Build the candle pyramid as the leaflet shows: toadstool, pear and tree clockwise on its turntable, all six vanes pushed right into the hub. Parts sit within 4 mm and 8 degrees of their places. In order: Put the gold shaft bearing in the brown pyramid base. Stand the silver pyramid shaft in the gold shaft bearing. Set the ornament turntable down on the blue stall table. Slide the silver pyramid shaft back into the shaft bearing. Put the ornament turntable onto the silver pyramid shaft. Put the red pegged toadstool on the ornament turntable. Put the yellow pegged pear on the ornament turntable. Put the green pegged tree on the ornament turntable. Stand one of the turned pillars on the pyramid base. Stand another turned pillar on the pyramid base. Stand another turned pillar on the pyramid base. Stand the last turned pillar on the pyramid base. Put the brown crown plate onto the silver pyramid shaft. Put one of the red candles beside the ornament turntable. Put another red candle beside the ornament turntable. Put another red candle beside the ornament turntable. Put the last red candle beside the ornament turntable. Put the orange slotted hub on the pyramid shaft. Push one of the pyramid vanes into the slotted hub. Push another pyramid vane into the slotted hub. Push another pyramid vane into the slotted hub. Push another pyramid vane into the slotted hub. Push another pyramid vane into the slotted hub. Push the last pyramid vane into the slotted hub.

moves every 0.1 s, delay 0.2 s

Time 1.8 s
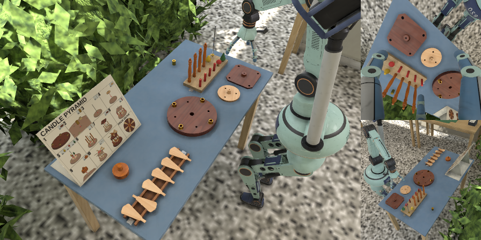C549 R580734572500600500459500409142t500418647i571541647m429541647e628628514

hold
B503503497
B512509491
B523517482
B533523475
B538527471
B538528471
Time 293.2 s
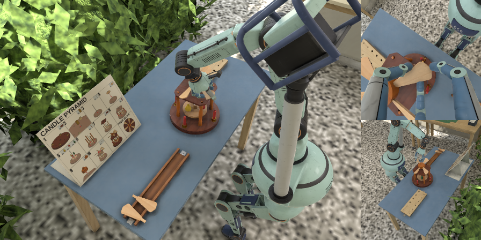C549 R532733493544587524465541416042t500471646i525515646m474514646e575633458

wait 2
Rt500507498i494496498m507495498
Rt500502499i498499499m502498499
Rt500499500i501501500m499500500
Rt500497500i503501500m497502500
Rt500495500i504502500m496503500
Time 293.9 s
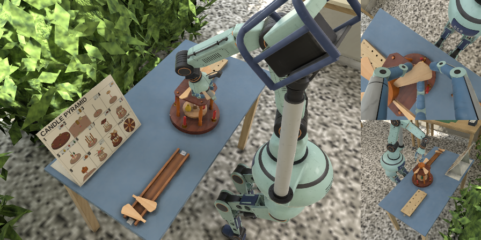C549 R532733493544587524465541416043t500471646i526515646m474514647e575633458

Rt500488500i509505500m491506500
Rt500491500
Ri505503500m495503500
hold
hold
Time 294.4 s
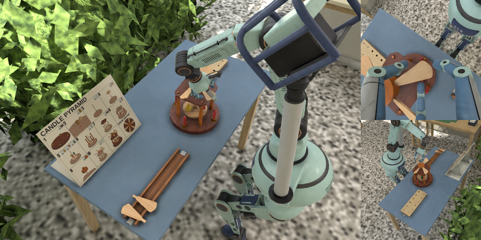C549 R532733493544587524465541416064t500460646i535520647m465520647e575633458

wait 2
R496491497
R490484491499499501500
R483488477498496504500
R477496464496493506500
R473506454495492507500
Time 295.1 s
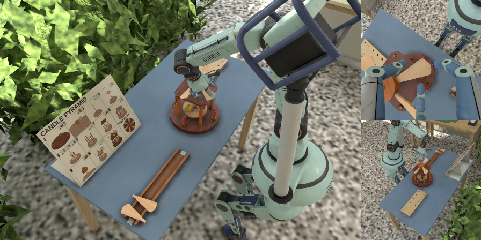C549 R529729490542587524465540415065t500459646i535520647m465520647e577632457

R471514451495492508500
R471520450494492508500
R471522450494493507500
R471523451494494506500
R471524451494493507500
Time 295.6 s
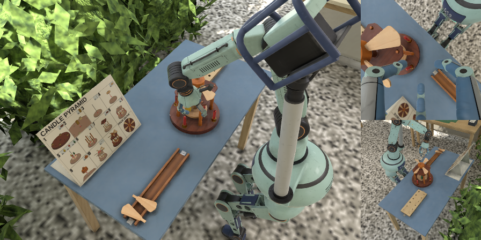C549 R515735465528594521474528408066t500459646i535520647m465520647e572633453

R471525450494493507500
R471525451495494506500
R471525452495494505500
R471525453494494505500
R471526452494495506500
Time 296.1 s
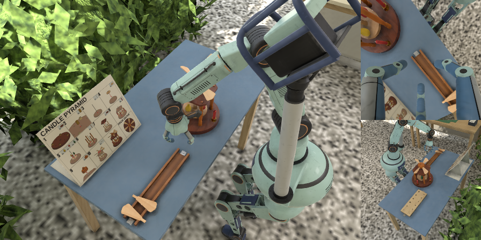C549 R501747440517597516482519403066t500459646i535520647m465520647e561638447

R471527453494495506500
R470528453494494505500
R470528453495494504500
R471530454495495504500
R473531456495495504500
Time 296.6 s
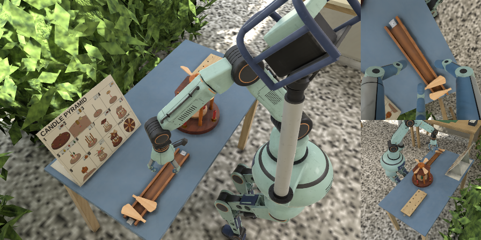C549 R484762411507600507493508401066t500459646i535520647m465520647e544651434

R475531460495496504500
R480530467496497503500
R487525479
R493519489499499502500
R497513496
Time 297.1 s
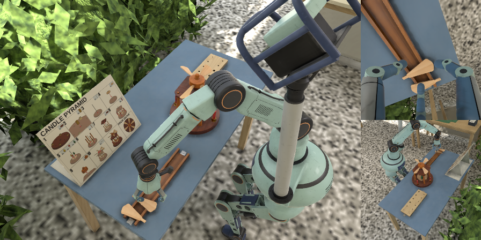C549 R472778390502600501500501400066t500459646i535520647m465520647e533666423

R499508499499500501500
hold
hold
hold
hold
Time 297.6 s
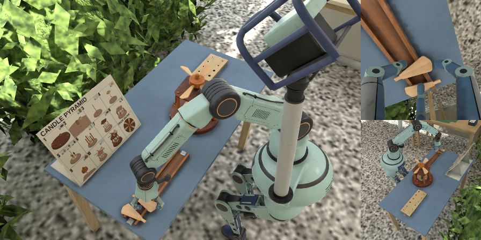C549 R471782388501600500500500400066t500459646i535520647m465520647e532668422

hold
R500508500
R501516499
R500516499
R500511500
hold
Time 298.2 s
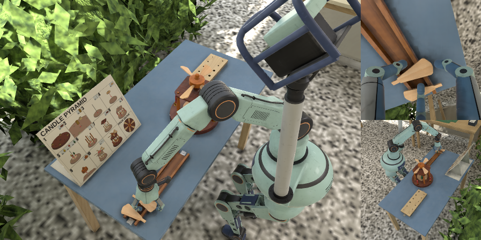C549 R471787388501600500500500400066t500459646i535520647m465520647e530671421

R500501500
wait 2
Rt500504500i495498500m504497500
hold
Rt500505500m505497500
Rt500505500i496497500m505498500
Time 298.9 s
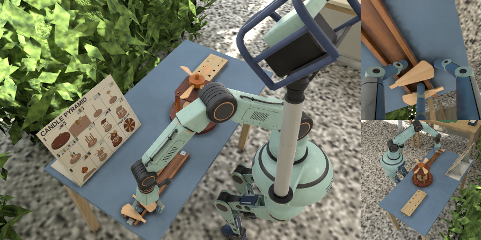C549 R471789388501600500500500400060t500462646i532519647m467519647e530671421

Rt500504500i496497500m505498500
Rt500504500i496497500m505498500
Rt500504500i495498500m504497500
Rt500504500i495498500m504497500
Rt500504500i495498500m505497500
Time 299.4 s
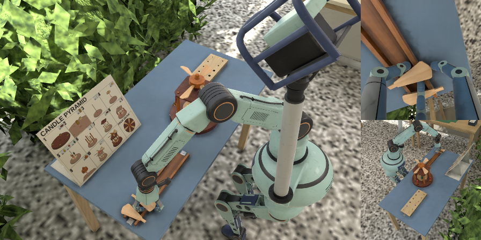C549 R471789388501600500500500400047t500468646i527516647m473516647e530671421

Rt500501500i498499499m503499499
Rt500504498i494496497m507496497
Rt500508497i490494495m511494495
R500497500t500509497i489493496m512494495
R500491500i490494497
R500487500
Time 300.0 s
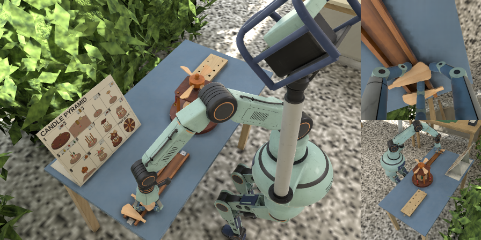C549 R471788388501600500500500400041t500470646i524514646m475514646e530671421

R501486500m510493496
R501489500i490495496
R500494500
hold
hold
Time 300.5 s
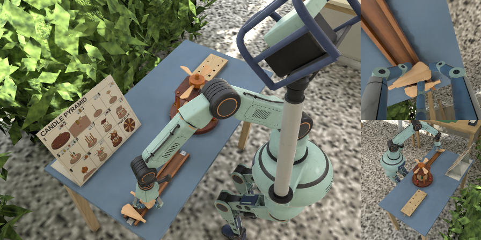C549 R471782388501600500500500400041t500470646i524514646m476514646e532668422

hold
hold
R501491502
R504480505501499500500
R512469511502498499500
R521464518502497498500
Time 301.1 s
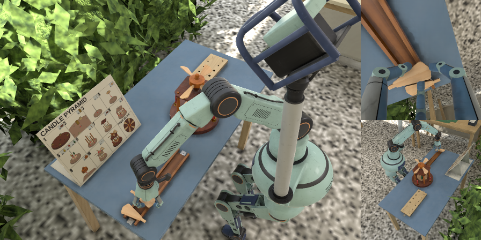C549 R472778389501600500501500400041t500470646i524514646m476514646e534665423

R530463525503496498500
R536465530504495498500
R539468532505495497500m509492496
R541470534506495497500
R541473536506495497500
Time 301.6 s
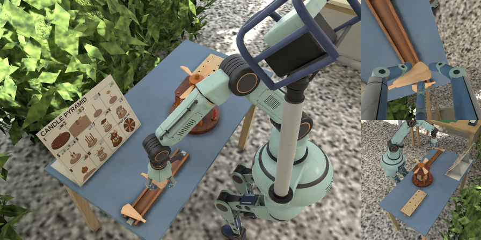C549 R488759403503600506509506401041t500470646i524514646m475514646e549647433

R540474538506495497500
R540476539506494497500
R539478540506494497500
R539478542506495497500
R538479542506495497500i492494497m510493496
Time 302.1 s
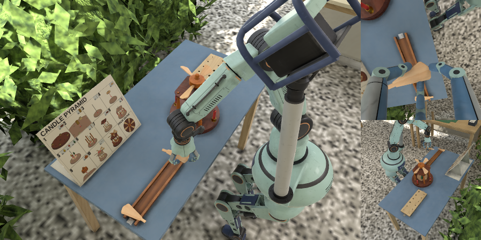C549 R509746425505599516519515403041t500470646i523514646m475513646e570633444

R537481544506494497500
R536482545506494497500
R535483546507494498500
R534484547507494498500
R534485549507494498500
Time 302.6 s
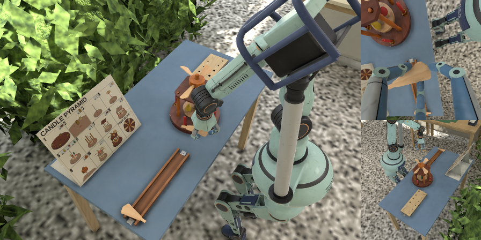C549 R528736449505596527530524408041t500470646i524513646m475513646e594627453

R532487550507494498500
R531488552507494498500
R529490553507494499500
R527492554507495499500
R525494556507495499500
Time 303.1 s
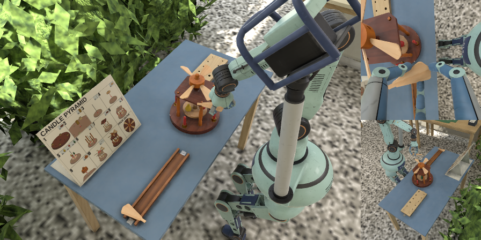C549 R544729477503593537541533415041t500470646i524513646m475513646e617626450

R522498557508494499500
R519502556507494499500
R513510551506495499500
R507516544505496500500
R501515530504498500500
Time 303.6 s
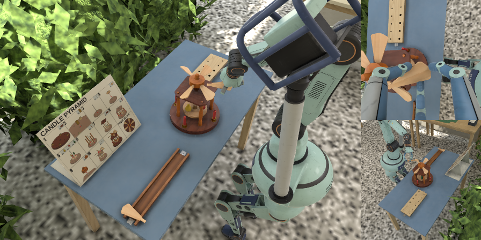C549 R554730507500589546549541423041t500470646i524513646m475513646e615626438

R497511516503499500500
R495506507
R495502502
hold
R499500500
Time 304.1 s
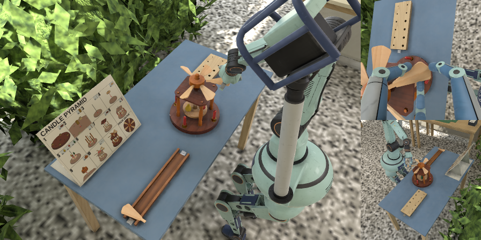C549 R553735516499587550550543425041t500470646i524513646m475513646e606626442

hold
hold
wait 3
R499499500499499500500
R497499499
R496499499
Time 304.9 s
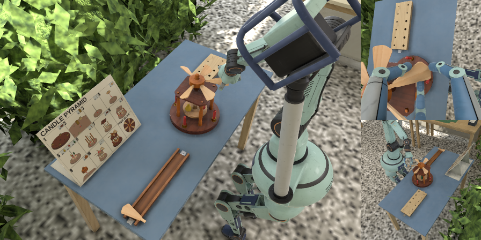C549 R552735516498587549551543426041t500470646i524513646m475513646e606626442

R495500500500499500500
R493500501
R490500500
R489500500
R491500500t500510497i493495498
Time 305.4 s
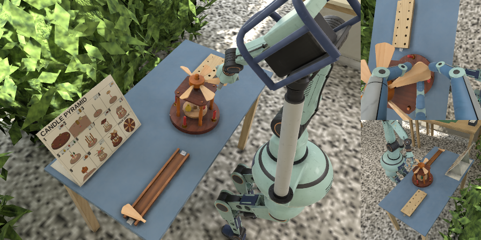C549 R549734515498587549552543426041t500470646i524513646m475513646e605626444

R494500500
R497500500
hold
hold
hold
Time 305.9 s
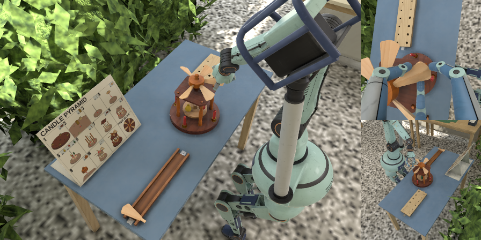C549 R546734515498587549552543426041t500470646i524513646m475514646e603626446

Rt500505498i496497498m505496498
Rt500499500i499500500m501500500
Rt500498500i502501500m498501500
Rt500496500i504502500m496502500
Rt500490500i511506500m490505500
Rt500490500i510506500m491505500
Rt500494500
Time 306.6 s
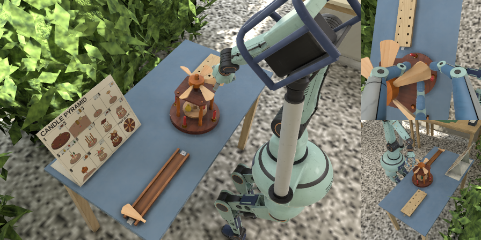C549 R546734515498587549552543426052t500465646i529516647m471516646e603626446

Ri502502500
hold
Rm500501500
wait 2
R501492495
R502484487
R505480473
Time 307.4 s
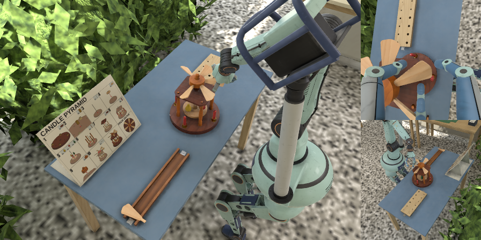C549 R546734515498587549552543426066t500459646i535520647m465521646e605626445

R507482460499499500500
R502490450498498500500
R495501444496498499500
R487508443495497499500
R482513445495497499500
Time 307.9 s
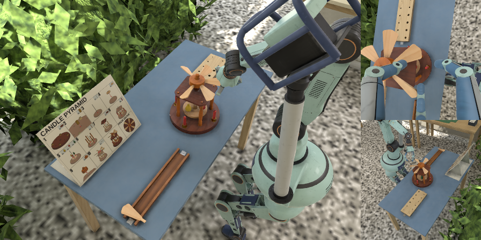C549 R548726495496588548553543427066t500459646i535520647m465521646e622627445

R478516446495496499500
R474518447494496500500
R471519448494496500500
R469519450494495499500
R467519452493495499500
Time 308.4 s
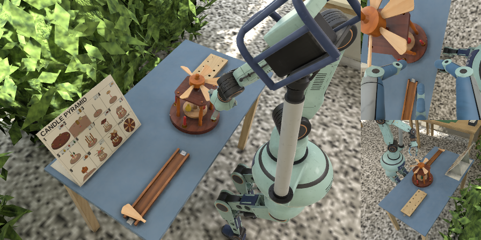C549 R539732469495591542558537427066t500459646i535520647m465521646e613627455

R465520453493495499500
R463521454493495499500
R462521456493495500500
R460521457493495500500
R459520459494495499500
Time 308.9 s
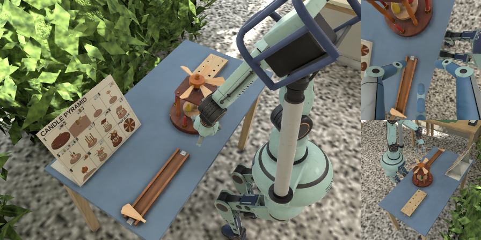C549 R520744440494595531566527430066t500459646i535520647m465521646e581630448

R457520461494495499500
R457520462493495499500
R456521463493494499500
R455521463493494499500
R454521464494495499500
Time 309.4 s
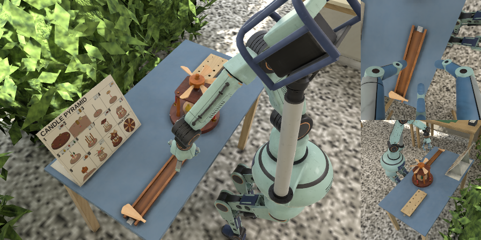C549 R499754417495598521573518434066t500459646i535520647m465521646e558640437

R453521466494495499500
R452522467493495499500
R452523468493495499500
R452524469494494499500
R452525470494494499500
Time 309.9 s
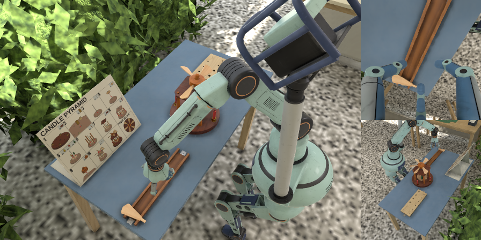C549 R475765397498599510579508439066t500459646i535520647m465521646e539658425

R456525475495495499500
R463526480495496499500
R475522487
R486517494498499501500
R494512498
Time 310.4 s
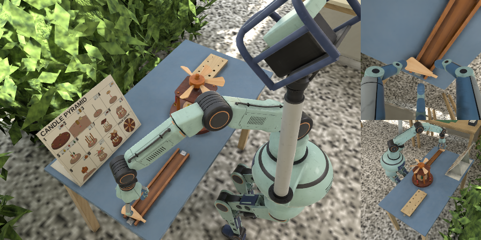C549 R453778383501600501584499447066t500459646i535520647m465521646e524685417

R498508500
hold
hold
hold
hold
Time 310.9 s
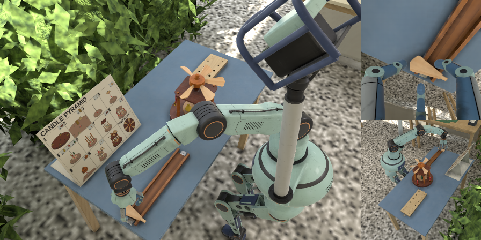C549 R451782382500600500585500447066t500459646i535520647m465521646e523688416

hold
R500509500
R500516500
R499516500
R500511500
R500506500
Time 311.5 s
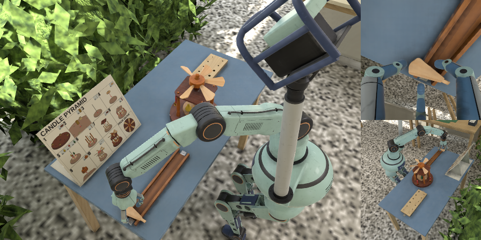C549 R450787382500600500585500447066t500459646i535520647m465521646e522690416

hold
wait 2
Rt500505500i496497500m504497500
hold
Rt500505500i496497500m504498500
Rt500505500i495498500m504498500
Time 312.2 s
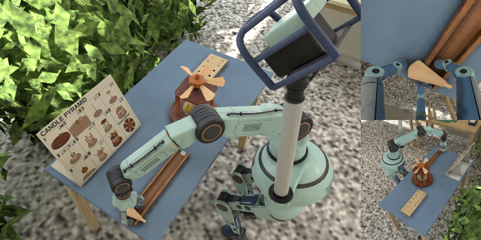C549 R450789382500600500585500447062t500461646i534519647m466519647e522691416

Rt500505500i495498500m504498500
Rt500505500i495498500m504498500
Rt500505500i496497500m504498500
Rt500505500i496497500m504498500
Rt500504500i496497500m504498500
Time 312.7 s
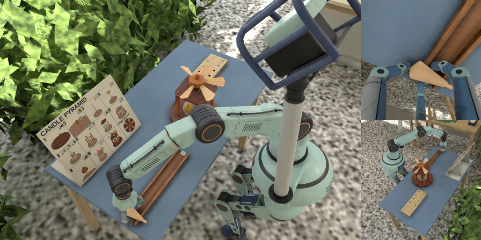C549 R450789382500600500585500447048t500469646i527516647m472516646e522691416

Rt500501499i498499499m502499499
Rt500504499i494497498m506496498
Rt500507497i490494495m510494496
R500497500t500509497i488494495m511494496
R500491500
R500486500
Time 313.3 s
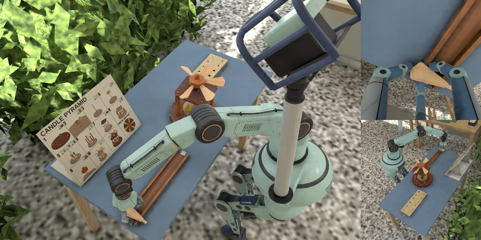C549 R450788382500600500585500447041t500472646i524514646m474515646e522691416

R500485500
R500489500t500507498
R500495500
hold
hold
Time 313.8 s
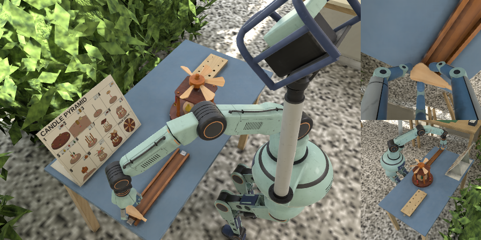C549 R450782382500600500585500447041t500472646i524514646m474515646e523688416

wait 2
R501491505500506500500
R502481511499513501500
R504474523498527502500
R506472533498540503500
R507474539498546503500
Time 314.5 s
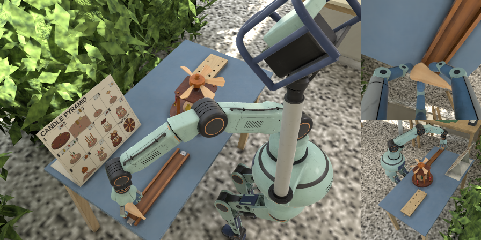C549 R451777385499600499576500435041t500472646i524514646m474515646e526680421

R507478539498548504500
R507481539499549504500
R508482540500550504500
R508483539501549504500i490495497m512495496
R508483539503549504500
